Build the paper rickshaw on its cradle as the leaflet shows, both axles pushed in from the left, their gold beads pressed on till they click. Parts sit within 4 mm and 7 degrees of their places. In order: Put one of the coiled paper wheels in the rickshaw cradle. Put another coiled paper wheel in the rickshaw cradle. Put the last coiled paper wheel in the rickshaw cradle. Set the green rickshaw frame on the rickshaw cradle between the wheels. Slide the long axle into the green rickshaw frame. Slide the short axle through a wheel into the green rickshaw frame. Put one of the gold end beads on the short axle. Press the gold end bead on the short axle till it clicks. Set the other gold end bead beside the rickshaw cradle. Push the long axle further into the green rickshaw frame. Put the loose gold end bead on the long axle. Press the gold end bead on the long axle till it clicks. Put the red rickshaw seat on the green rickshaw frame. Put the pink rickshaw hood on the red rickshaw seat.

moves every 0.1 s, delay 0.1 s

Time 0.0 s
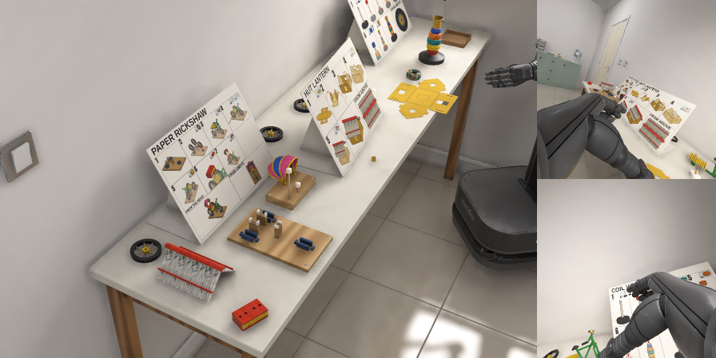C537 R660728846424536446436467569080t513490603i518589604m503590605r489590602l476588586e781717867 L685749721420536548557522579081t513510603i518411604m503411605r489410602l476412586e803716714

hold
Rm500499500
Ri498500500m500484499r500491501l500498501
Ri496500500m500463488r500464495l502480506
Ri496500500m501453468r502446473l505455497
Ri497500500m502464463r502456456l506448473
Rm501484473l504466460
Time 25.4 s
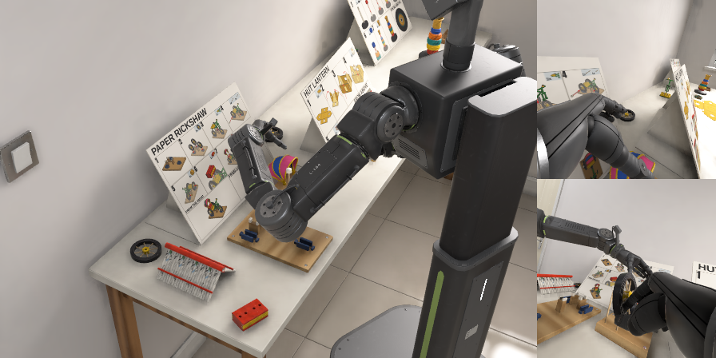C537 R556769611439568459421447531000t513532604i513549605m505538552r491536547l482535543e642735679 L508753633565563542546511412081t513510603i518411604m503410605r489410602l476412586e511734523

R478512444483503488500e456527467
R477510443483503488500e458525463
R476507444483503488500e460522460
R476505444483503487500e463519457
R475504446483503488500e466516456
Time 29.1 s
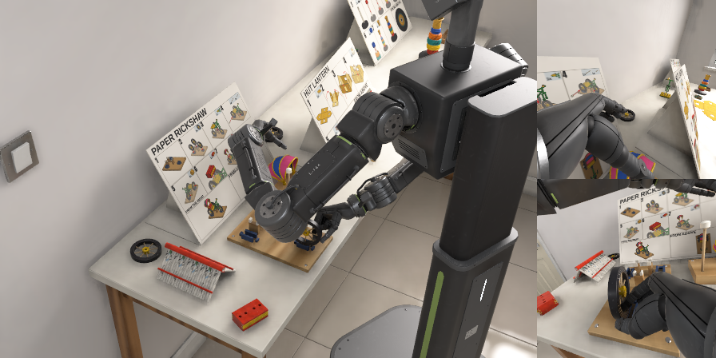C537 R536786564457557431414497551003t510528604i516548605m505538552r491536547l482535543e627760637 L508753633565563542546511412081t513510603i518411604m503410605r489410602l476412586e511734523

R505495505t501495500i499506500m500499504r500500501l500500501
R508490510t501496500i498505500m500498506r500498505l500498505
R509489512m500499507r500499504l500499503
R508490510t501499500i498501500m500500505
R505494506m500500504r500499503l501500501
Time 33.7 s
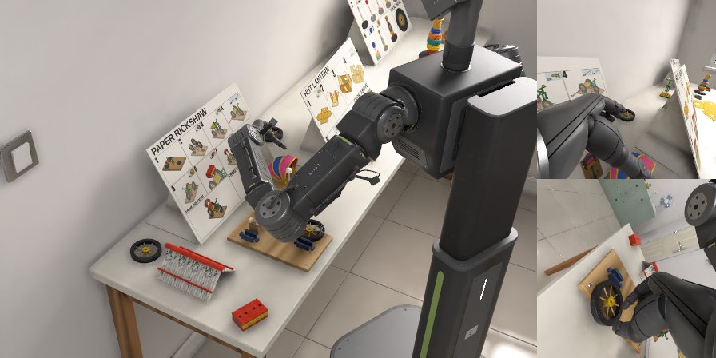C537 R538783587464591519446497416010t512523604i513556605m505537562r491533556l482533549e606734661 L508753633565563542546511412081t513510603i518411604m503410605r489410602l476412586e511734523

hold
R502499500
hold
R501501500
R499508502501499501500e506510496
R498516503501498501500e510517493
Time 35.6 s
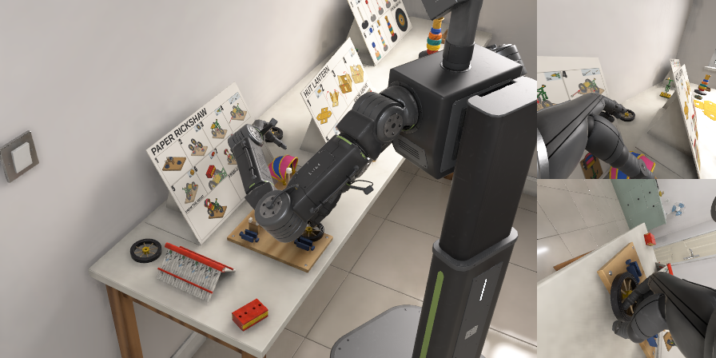C537 R536794589462590521452500412010t512523604i513556605m505537562r491533556l482533549e612744656 L508753633565563542546511412081t513510603i518411604m503410605r489410602l476412586e511734523

hold
hold
R500499499t500503500i500497500e500502498
R499499498t500504500i500495500e501504496
Rt500504500e501504496
R500500499500499500500t500504500i500495500
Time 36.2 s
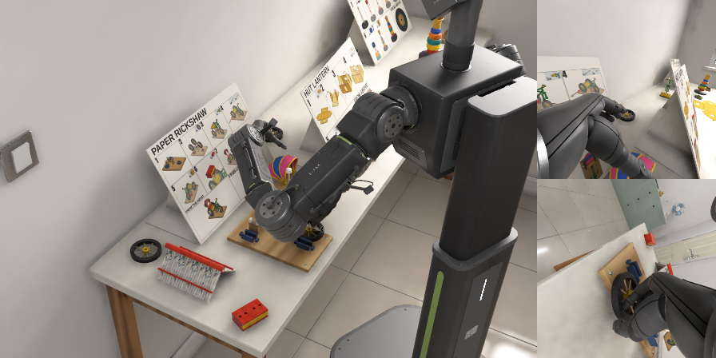C537 R536794589463590520452500412006t512526604i513553605m505537562r491533556l482533549e612745655 L508753633565563542546511412081t513510603i518411604m503410605r489410602l476412586e511734523

Rt500504500i500495500
Ri501495500
Ri500497500
Rt501504499i501495498r500500499
Rt501510497i502490496m500500497r500500498l500500498
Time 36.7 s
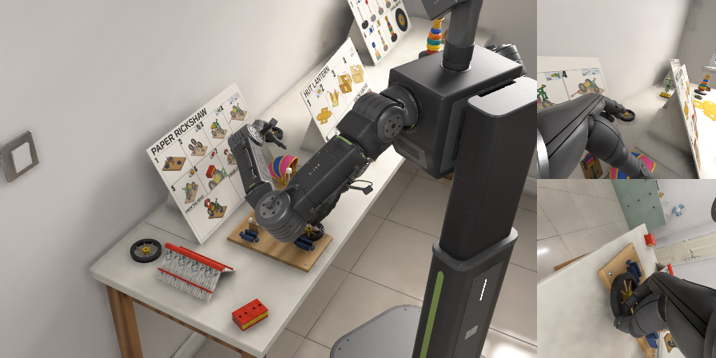C537 R536794589462590520453500412001t512529605i513549606m505537562r491533556l482533549e612745655 L508753633565563542546511412081t513510603i518411604m503410605r489410602l476412586e511734523

Rt501514495i502487494r500500497
Rt501513495i502488495
R501499500t501514495i502488495m500500497r500500498l500500498
Rr500500498
Ri502487495m500500497r500500498l501500498
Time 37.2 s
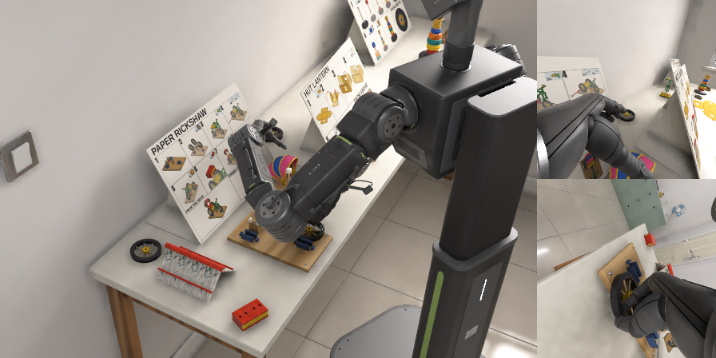C537 R536794589462590520453500412000t513530604i513547605m506537559r492533553l482533547e612745655 L508753633565563542546511412081t513510603i518411604m503410605r489410602l476412586e511734523

hold
Rm500500497r500500498l500501498
hold
R501499500
Rm500500498r500501498l500501498
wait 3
R501497500t502513495m500501499r500501499e502503498
R501493500e504505497
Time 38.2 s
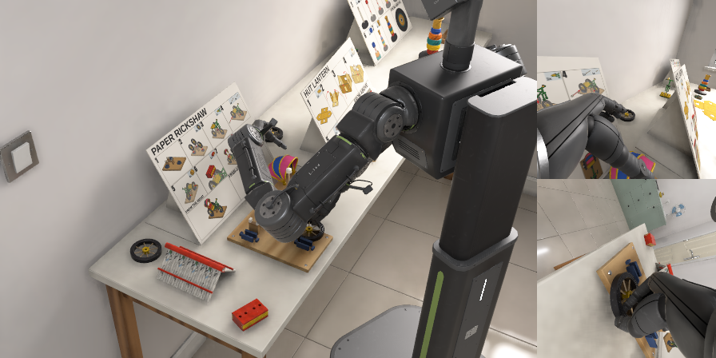C537 R535794589462590520453500412000t512530604i513547605m506537553r492534548l482535543e612745655 L508753633565563542546511412081t513510603i518411604m503410605r489410602l476412586e511734523

R501486499498501499500e504505497
R501480499496502497500e504506496
R500482500492504493500e504506494
R500488501488506489500e502504495
R500492501485507487500
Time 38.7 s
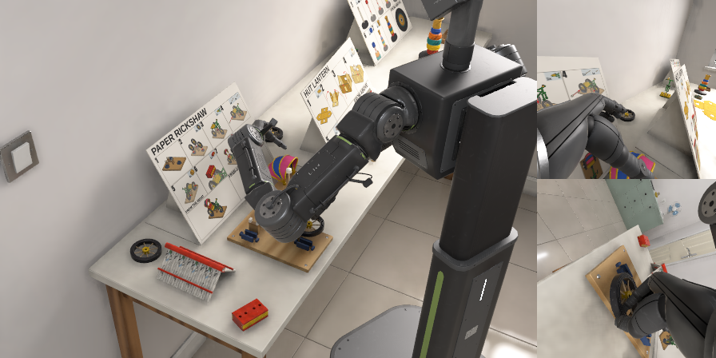C537 R535788589469594515450497414000t512530604i513547605m506538552r492535547l482535543e614747653 L508753633565563542546511412081t513510603i518411604m503410605r489410602l476412586e511734523

R499494500484508487500
R500493498484509487500e496497501
R500493497484510487500e496497500
R500491495484510487500
R500491494485511488500
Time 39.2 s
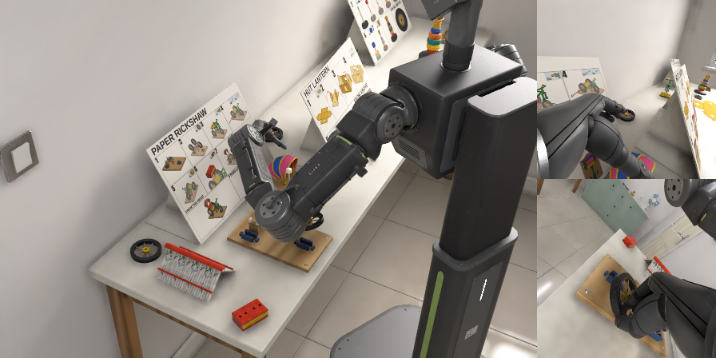C537 R535785588490599494437489423000t513530604i513547605m506538552r492535547l482535543e613747653 L508753633565563542546511412081t513510603i518411604m503410605r489410602l476412586e511734523

R501490492486512488500e496499499
R501490490487514488500e495497500
R500490489487515488500e495497500
R499490488488515489500e497500496
R499491489489516489500e498501496
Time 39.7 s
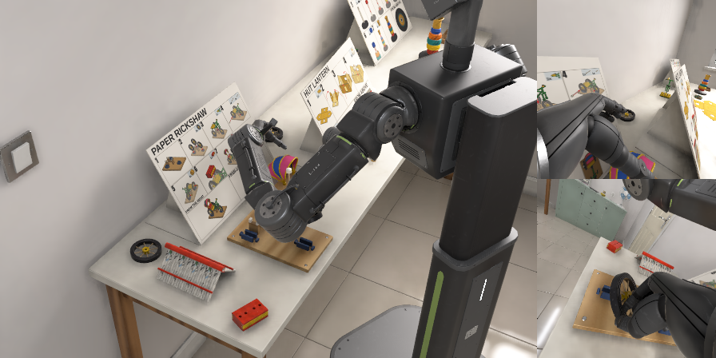C537 R536781584505597475422488439000t513530604i513547605m506538552r492535547l482535543e612746652 L508753633565563542546511412081t513510603i518411604m503410605r489410602l476412586e511734523

R500492489489516490500e497499498
R500493489489517490500e499501497
R500494489490517491500e501505494
R500494490490518491500e501504495
R500495490489518492500e503505495
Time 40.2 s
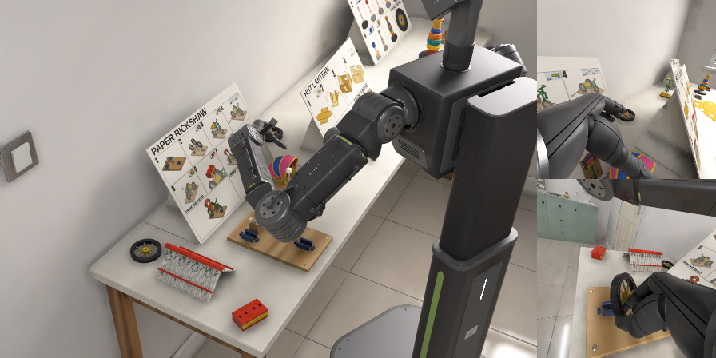C537 R535778577512588455406495465000t513530604i513547605m506538552r492535547l482535543e612748650 L508753633565563542546511412081t513510603i518411604m503410605r489410602l476412586e511734523

R500496490489518493500
R501497490489518494500
R502497490489519495500r500501499e510511491
R502497490488519495500e511511491
R502498491488519496500e515514487
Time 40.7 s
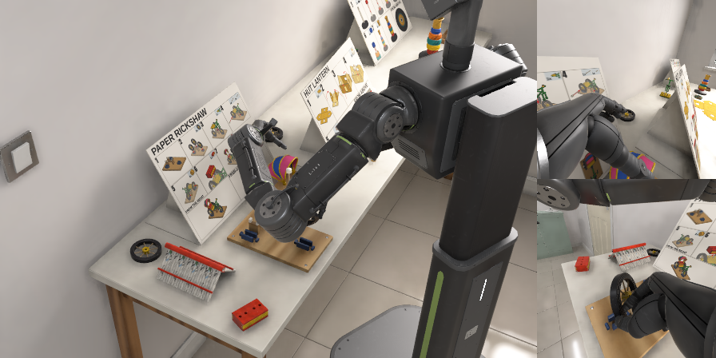C537 R535776573506579439400502491000t513531604i513547605m506538552r492535547l482535543e615751647 L508753633565563542546511412081t513510603i518411604m503410605r489410602l476412586e511734523

R503498491487518497500e517515485
R504499490487518498500e518515485
R504500490487518499500e521517480
R504501491487519500500e525519473
R504502491487519501500
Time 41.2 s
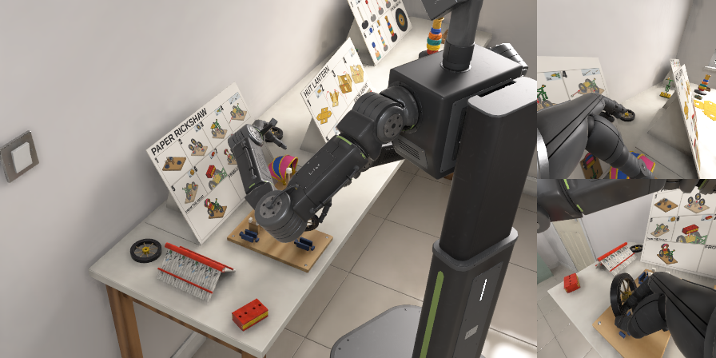C537 R535775568490565425402508520000t513531604i513547605m506538552r492536547l482535542e623758640 L508753633565563542546511412081t513510603i518411604m503410605r489410602l476412586e511734523

R505503492487519502500
R505505492488519502500
R505508494488519503500
R504511495489518503500
R503508497492512502500
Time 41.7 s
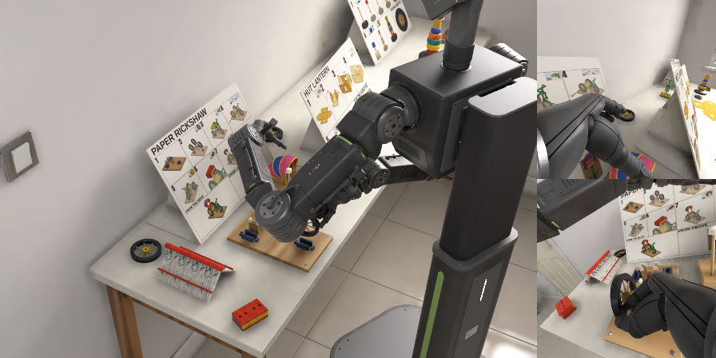C537 R536776565466548419412513545000t513531604i513547605m506538552r492536547l482535542e637766624 L508753633565563542546511412081t513510603i518411604m503410605r489410602l476412586e511734523

R502504498
R501501499499502501500
hold
hold
R502503500501501500500
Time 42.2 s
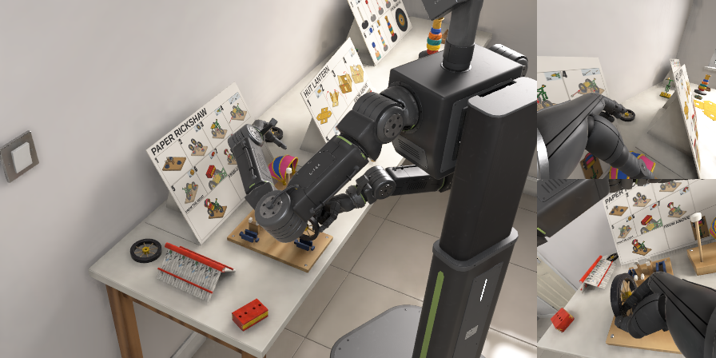C537 R536778564456542420417515554000t513531604i513547605m506538552r492536547l482535542e643767616 L508753633565563542546511412081t513510603i518411604m503410605r489410602l476412586e511734523

R503506499501502499500
hold
hold
hold
hold
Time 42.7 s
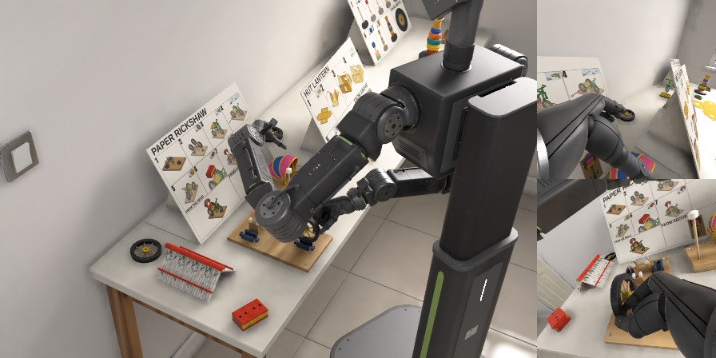C537 R536780564455543422418515555000t513531604i513548605m506538552r492536547l482535542e644767614 L508753633565563542546511412081t513510603i518411604m503410605r489410602l476412586e511734523

R501501500
R500502500
R500503500500500501500
R501504500
R502504500
R502504500
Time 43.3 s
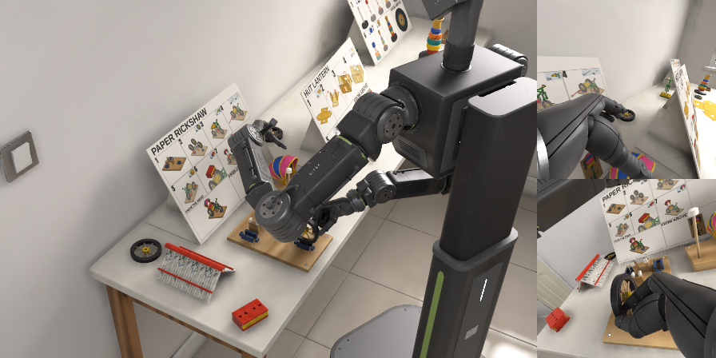C537 R536782564455543422418515555000t513531604i513548605m506538552r492536547l482535542e644767614 L508753633565563542546511412081t513510603i518411604m503410605r489410602l476412586e511734523

Rt503512496
hold
hold
R501502499
R501505499
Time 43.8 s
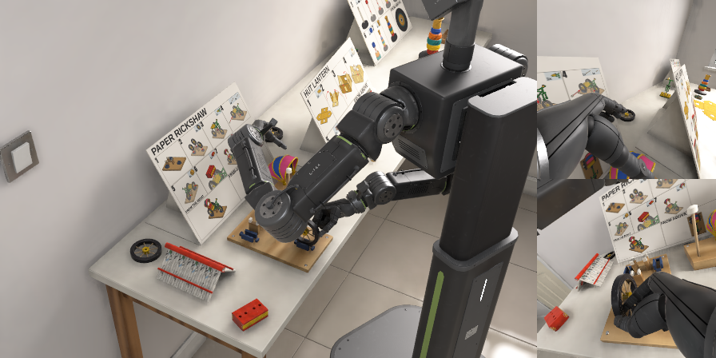C537 R536783564455543422418515555000t514530604i513547605m506538552r492536547l482535542e645767614 L508753633565563542546511412081t513510603i518411604m503410605r489410602l476412586e511734523

R501507500
R501507500
hold
hold
hold
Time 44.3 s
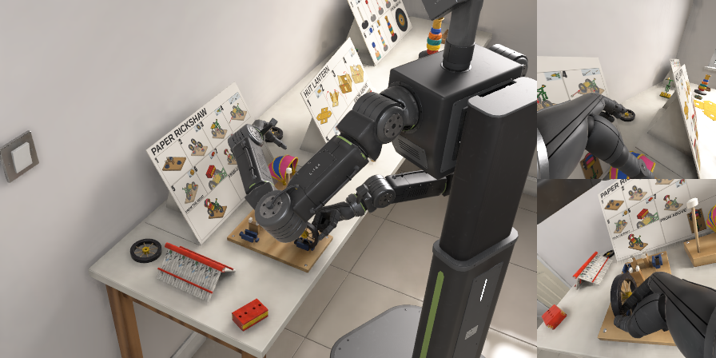C537 R536785564455543422418515555000t514530604i513547605m506538552r492536547l482535542e645767613 L508753633565563542546511412081t513510603i518411604m503410605r489410602l476412586e511734523

R501500500t501509497i502490496
R501501500t500503499i500497499
Rt500499500i500501500
Rt500499500
Rt501499500i500502500
R502499501t500498500i499503500
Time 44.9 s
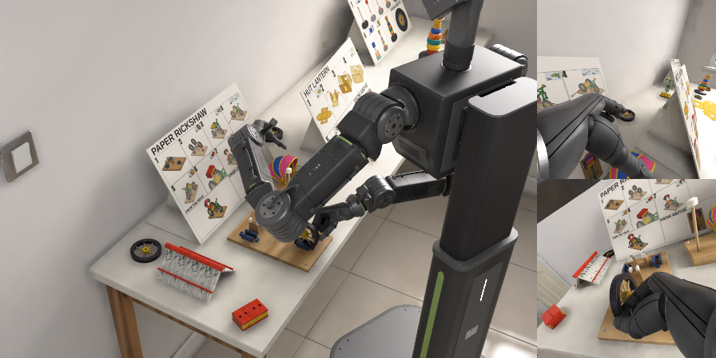C537 R536785564455543422418515555003t514528604i513549605m506538552r492536547l482535542e645767613 L508753633565563542546511412081t513510603i518411604m503410605r489410602l476412586e511734523

R505496506t500496500i499506500m500500501r500499501l500499501
R508493511t499496500m500500502r500497503
R509491513m500499506r500499505l500499503
R508492512m500497505r500499504l500499503
R505494507m500499506l501499505e502500511
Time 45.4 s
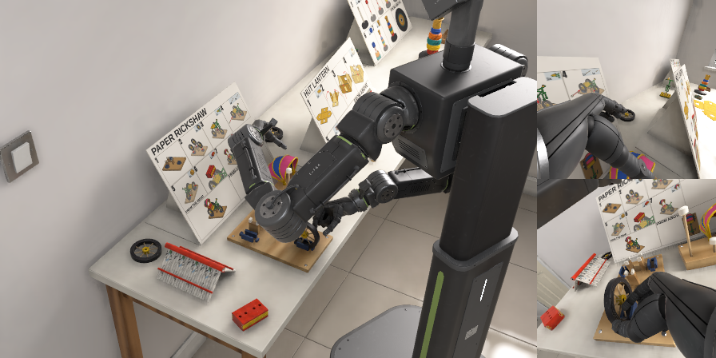C537 R538783568455543422418515555009t513524604i513555605m506537556r492534550l482534545e647767616 L508753633565563542546511412081t513510603i518411604m503410605r489410602l476412586e511734523

R503497503m499501503r500501503e500500507
Rm499501503r500501503l501499503
hold
Rm500500502l500500501
Rr500499501
Li499500500m500506500r500501500
Li498500500m500528495r500517501l501507503
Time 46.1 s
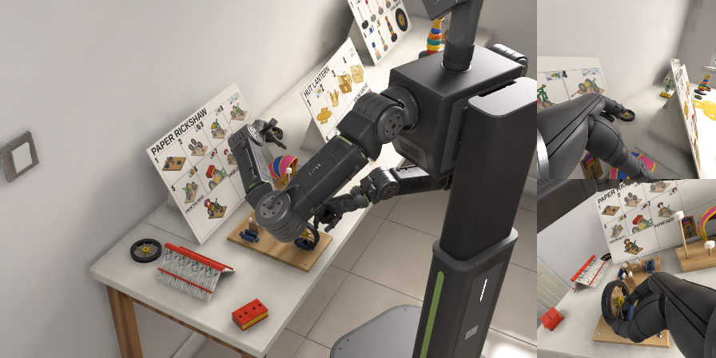C537 R539782569455543422418515555010t513524604i513555605m505537562r492534555l482533550e647767619 L508753633565563542546511412081t513510603i518411604m503410605r489410602l476412586e511734523

Li496500500m501547477r501544489l503531505
Li496500500m502544464r502553464l506551489
Lm502524466r502537457l505546465
Lm502507481l505523460
Lm500502492l501504475
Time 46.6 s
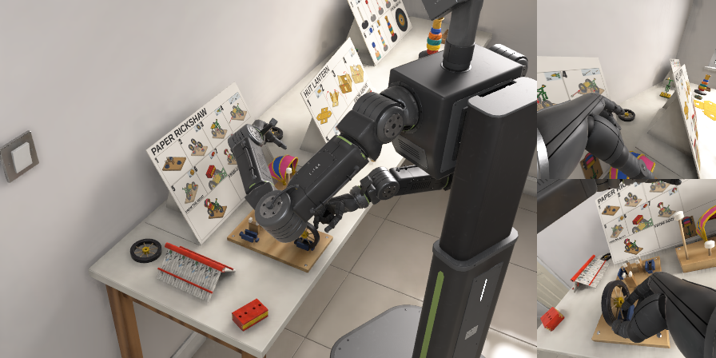C537 R539782569455543422418515555010t513524604i513555605m505537562r492534555l482533550e647767619 L508753633565563542546511412061t513510603i513412604m505463569r491466565l483467567e511734523

Lm500501495l499499491
L503499501500501501500t500498501i500503501r500500496
L508497510502504506500t500492501i500509501m500500498
L514496520505507512500t500489501i500512501
L516496528506510516500t500488501i500510500
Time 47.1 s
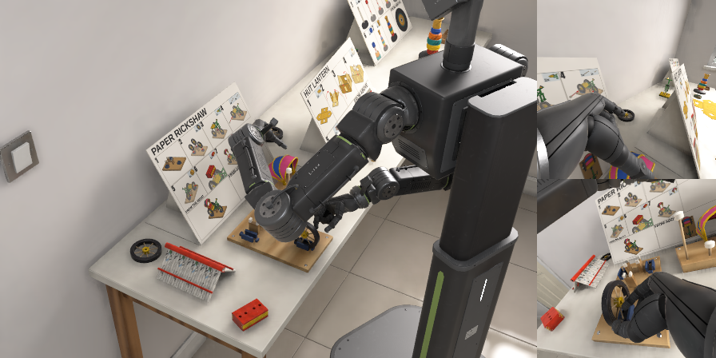C537 R539782569455543422418515555010t513524604i513555605m505537562r492534555l482533550e647767619 L508753634565564541544512411056t513509604i513416606m505464562r492467557l482467550e511734524

L516498530506510518500
L513501530505510519500i500506499
L510504529505509520500t500497498i500510499
L506506528505509520500t500493499i500511500
L504509528505508520500t500490500i500512500
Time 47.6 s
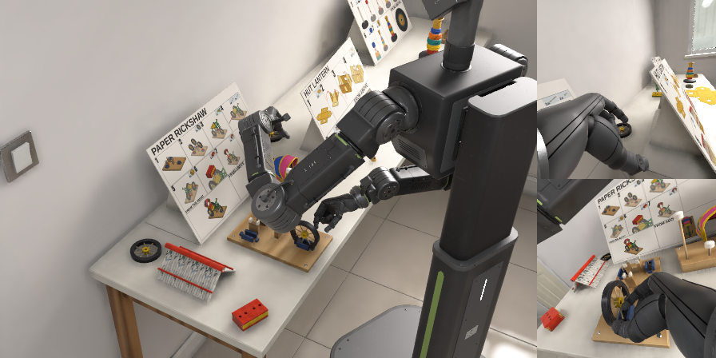C537 R539782569455543422418515555010t513524604i513555605m505537562r492534555l482533550e647767619 L514754648549579537522531407034t513495605i513433605m505464562r492467556l482467550e509740540

L502511528504507521500t500489500i500510500
L500513528503506521500t500489500i500505500
L498514527502506521500t500490500i500503500
L497516527502506521500t500497499i500506499r500500499
L496517526502505522500t501486496i502518494m500500498r500500498l501500498
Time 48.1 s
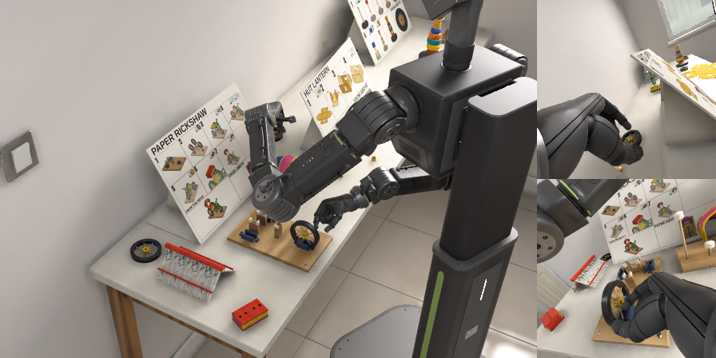C537 R539782569455543422418515555010t513524604i513555605m505537562r492534555l482533550e647767619 L513760661526589537499538408014t513480605i513444605m505464562r492467556l482467550e509743553

L495518526501505522500t500498500i499500500m500499500r500499500l501500500
L494519526500505522500t500490498i501506498m500500499r500499499l500500499
L494520526500505522500t499504502i498490503m500500501r500500501l500500501
L493520526499504522500
L493520526499504522500
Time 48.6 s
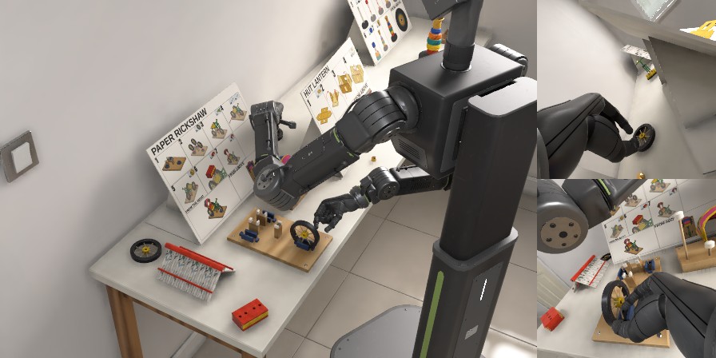C537 R539782569455543422418515555010t513524604i513555605m505537562r492534555l482533550e647767619 L508769674498593536479535409004t513473604i513450604m505463562r492466555l482467550e510744565

L493521526498504522500
L494521526498504522500i500499500
L494521526497504522500
L494521527497504522500
L494521527496504522500
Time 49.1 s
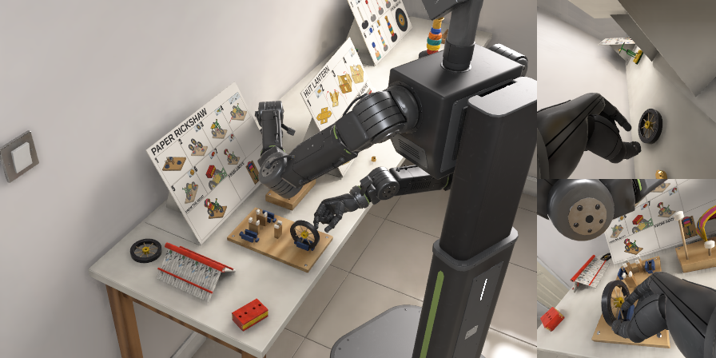C537 R539782569455543422418515555010t513524604i513555605m505537562r492534555l482533550e647767619 L503779686469589534462521410010t512477605i513445605m505463562r492467556l482467550e514744579

L495520526496504522500
L496519524496504520500
L497516521496503517500
L499510513497502511500
hold
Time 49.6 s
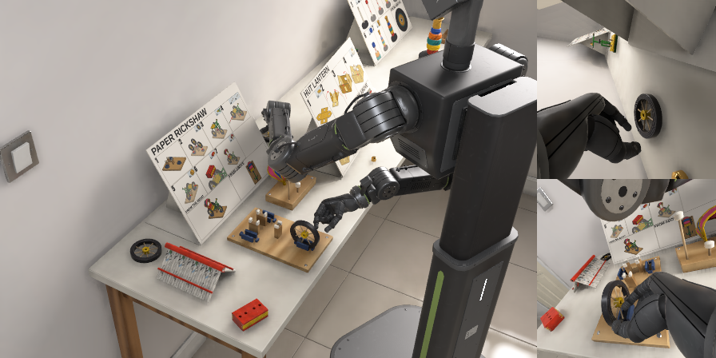C537 R539782569455543422418515555010t513524604i513555605m505537562r492534555l482533550e647767619 L500787696447579531453503412010t512477605i513445605m505463562r492467556l482467550e519742590

L501501500500500502500
hold
hold
L501510499500499500500
L502520499500497500500
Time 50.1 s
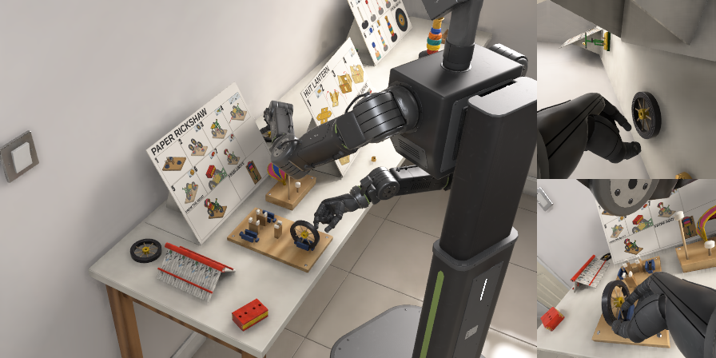C537 R539782569455543422418515555010t513524604i513555605m505537562r492534555l482533550e647767619 L500789698443576530453500412010t512477605i513445605m505463562r492467556l482467550e520742592

L502524499
L502520499
L502512499
L502505499
hold
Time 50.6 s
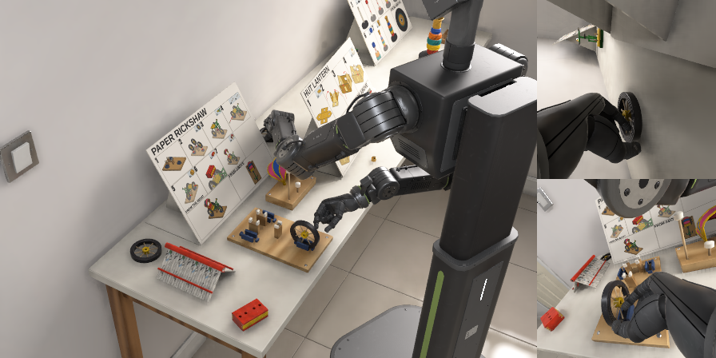C537 R539782569455543422418515555010t513524604i513555605m505537562r492534555l482533550e647767619 L500797698442577529455500411010t512477605i513445605m505463562r492467556l482467550e524744594

hold
hold
Lt500494500i500505500
hold
Lt500494500i500505500
L501499500t500494500i501505500
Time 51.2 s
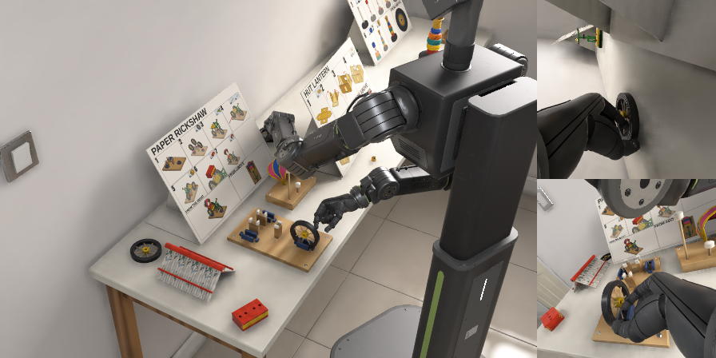C537 R539782569455543422418515555010t513524604i513555605m505537562r492534555l482533550e647767619 L500798697442577529455500411004t513472605i513449605m505463562r492467556l482467550e524744594

Lt500495500i501505500
Lt500498499i500503499
Lt501494497i501506497m500500499r500500499l500500499
Lt502489496i502511496m500500497r500500497l500500498
Lt501485495i502513495
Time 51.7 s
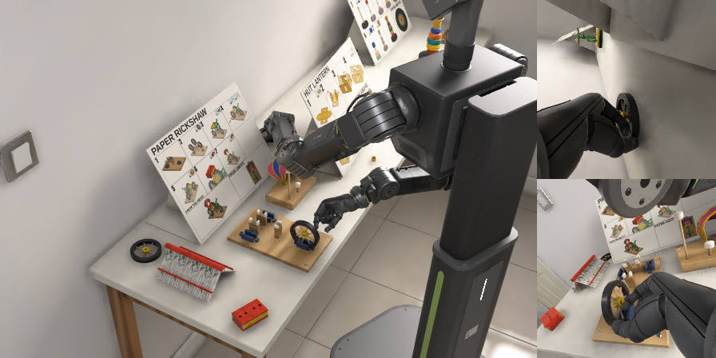C537 R539782569455543422418515555010t513524604i513555605m505537562r492534555l482533550e647767619 L500798698442577529455500411000t513470604i513452605m505463562r492466555l482467550e524744594

Lt501486495m500500497l501500498
Lm500500497r500500498l501500498
Lr500500498
Lm500500497r500500498l500500498
hold
Lm500500498r500500498l500500498
Lm500500498r500500498
hold
Lm500500498r500499498l500499499
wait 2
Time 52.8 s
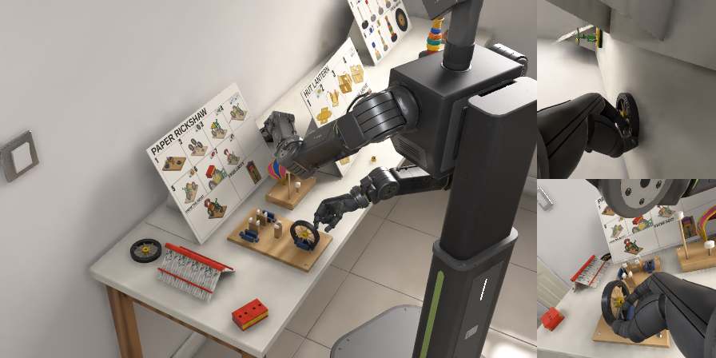C537 R539782569455543422418515555010t513524604i513555605m505537562r492534555l482533550e647767619 L500798698443577529455500411000t513469604i513452605m506463553r492466548l482466544e524744594

hold
L502499500m500499499r499499499l500499499
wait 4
Lr500499500
hold
hold
R511498506501499502500 L501497499
R522498513502498505500 L501493499
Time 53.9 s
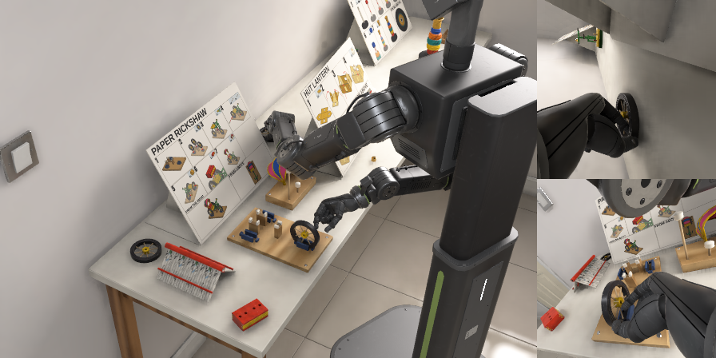C537 R539782569455543422418515555010t513524604i513555605m505537562r492534555l482533550e647767619 L500798698443577529455500411000t513469604i513452605m506462553r491464547l482465543e524744594

R534502519502497506500 L501485498500499499500
R541507523 L501477497500499496500
R542509524500499501500 L501474493500497490500
R537507522499501499500 L501475488500494484500
R525500517498502496500 L502477484499492481500
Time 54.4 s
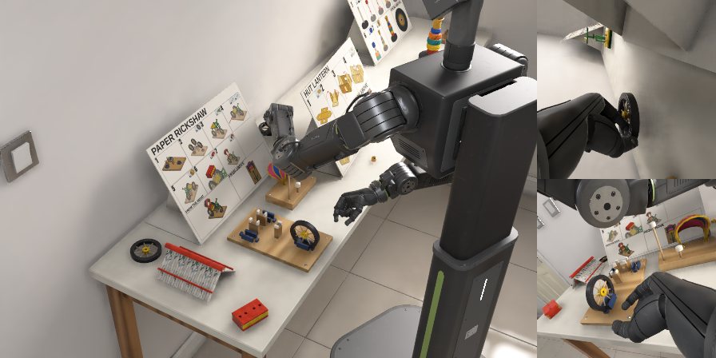C537 R556784580455542421416510553010t513524604i513555605m505537562r492534555l482533550e665765630 L501789695450582527459505409000t512469604i513452605m506462553r491464547l482465543e520743590

R514493512498502495500e511495513 L502478481499492480500
R506492506499502496500e503498509 L504478479499491480500
Re500499505 L506479477500490479500
L508480475499489480500
L509480473499489480500
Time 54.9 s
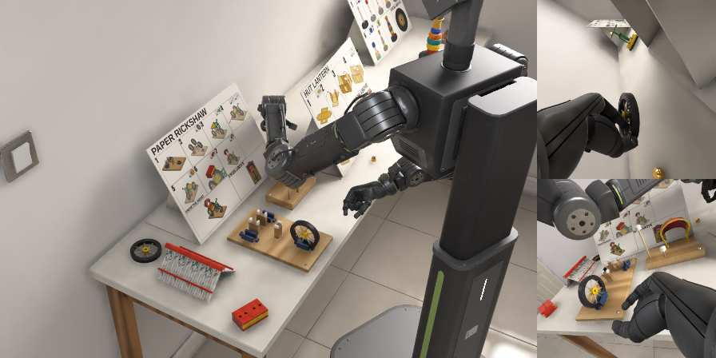C537 R559782583455543422418515555010t513524604i513555605m505537562r492534555l482533550e668764633 L504780686475595521476515404000t512469604i513452605m506462553r491464547l482465543e516744581

R501500500 L510481471499488481500t503487496
L511481469499487481500
L511482466499486482500
L511483465499486483500
L511484463499485483500
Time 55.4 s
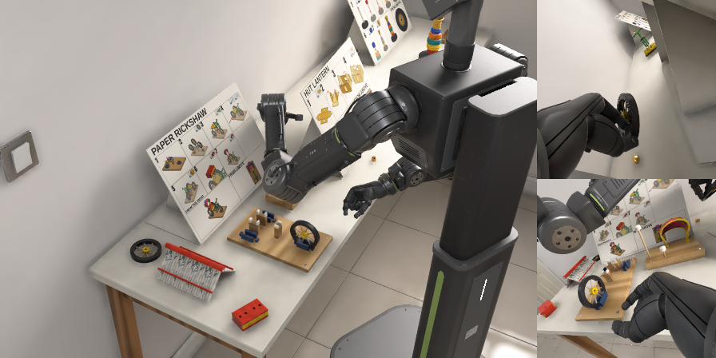C537 R559782583455543422418515555010t513524604i513555605m505537562r492534555l482533550e668764633 L509771671499598518501518402000t513469605i513452605m506462552r491464547l482465543e515747568

L510484461498485483500
L509485459498484483500
L506485458498484484500
L504487457498484484500
L502488456498484484500
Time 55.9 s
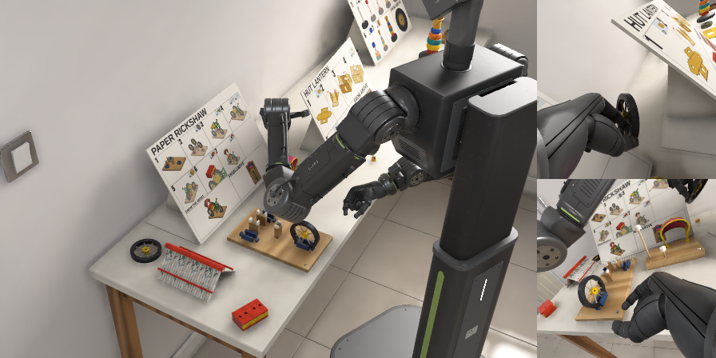C537 R559782583455543422418515555010t513524604i513555605m505537562r492534555l482533550e668764633 L513764653520596519529512405000t513469605i513452605m506462552r491464547l482465543e516749552

L498489455498484484500e496490456
L495489454498484485500e493483453
L492490453497484484500
L489491452497484484500
L486493452497485484500
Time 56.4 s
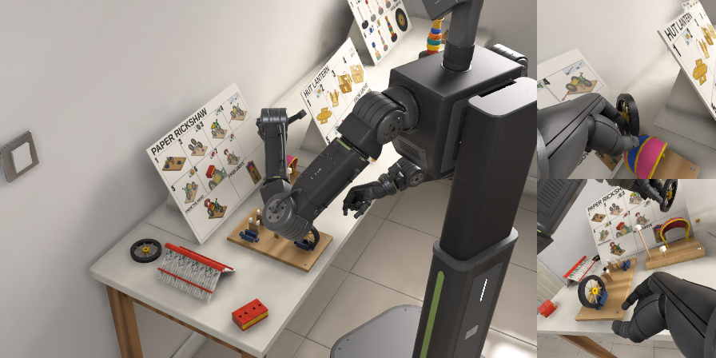C537 R559782583455543422418515555010t513524604i513555605m505537562r492534555l482533550e668764633 L511760632538590524554500416000t513469605i513452605m506462552r491464547l482465543e516743531

L485495452498485484500
L485497452498485484500
L487501452499484483500
L490506453499485483500
L493511455499485483500
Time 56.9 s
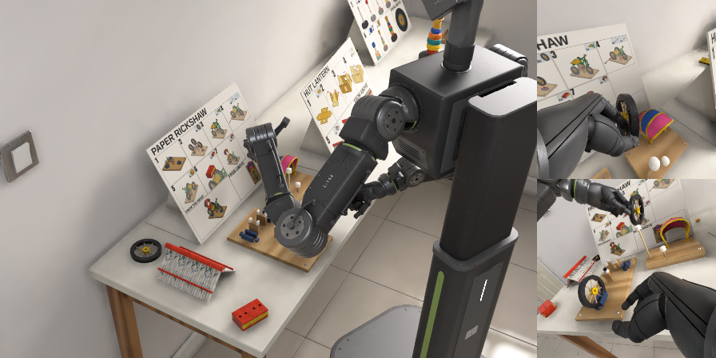C537 R559782583455543422418515555010t513524604i513555605m505537562r492534555l482533550e668764633 L506759611553578533570482431000t514469605i513452605m506462552r491464547l482465543e526739512

L497516459499485484500t500487495
L501522462499484484500
L504527466498484484500
L505530470498484485500
L505530476497485486500
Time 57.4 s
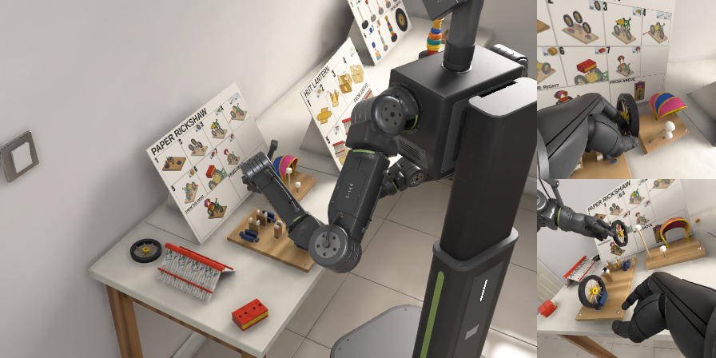C537 R559782583455543422418515555010t513524604i513555605m505537562r492534555l482533550e668764633 L506767596561565545577465447000t513469604i513452605m506462552r491464547l482465543e540741504

L505527481497487488500
L504517488
L502508495499497497500
hold
hold
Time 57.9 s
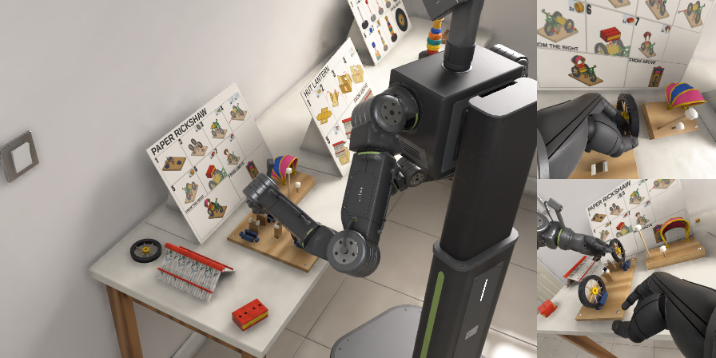C537 R559782583455543422418515555010t513524604i513555605m505537562r492534555l482533550e668764633 L507775590562558553578453459000t513469604i513452605m506462552r491464547l482465543e550742502

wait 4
L500499501
hold
hold
hold
L502504501
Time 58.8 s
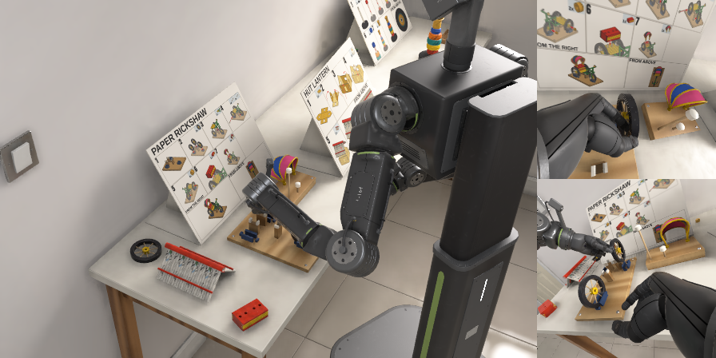C537 R559782583455543422418515555010t513524604i513555605m505537562r492534555l482533550e668764633 L507775590562558552578453459000t513469604i513452605m506462552r491464547l482465543e550742502

L503508501501500500500
L503507501
L502503500
hold
hold
